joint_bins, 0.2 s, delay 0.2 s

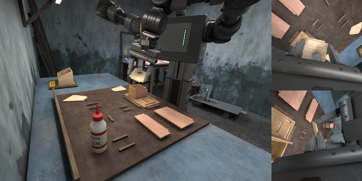R joints 105 8 -111 122 -52 -48 -109, 524 40 177, 65 45 -61, 50 35 79, 6. L joints 105 16 -103 94 -65 13 6, 553 52 169, 7 -25 -97, 25 -93 26, 69. Torso joints 757. Base. Camera 990 380 292, -75 -57 -33, -62 78 5

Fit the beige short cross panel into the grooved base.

128 128 128 128 128 128 128 0 128 128 128 128 128 128 128 199 128 128 128 128
